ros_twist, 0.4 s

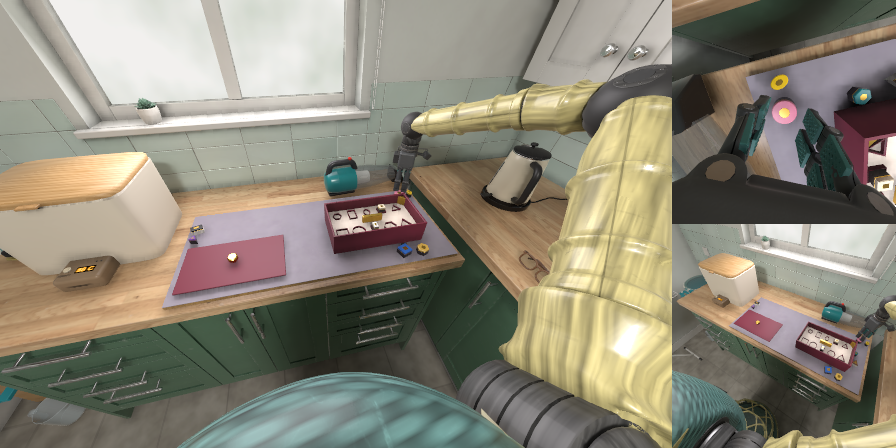R 784 -555 80, 0 0 -100, -79 62 0, 45. Base. Head -20 42. Camera 129 -30 582, 69 -26 -67, -35 -94 0

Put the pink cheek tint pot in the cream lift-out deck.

twist: {linear: {x: -0.001, y: 0.001, z: -0.034}, angular: {x: 0.00, y: 0.00, z: 0.00}}
gripper: {position: 0.045}
cmd_vel: {linear: {x: 0.000, y: 0.000}, angular: {z: 0.000}}
head: {pan: 0.00, tilt: 0.00}
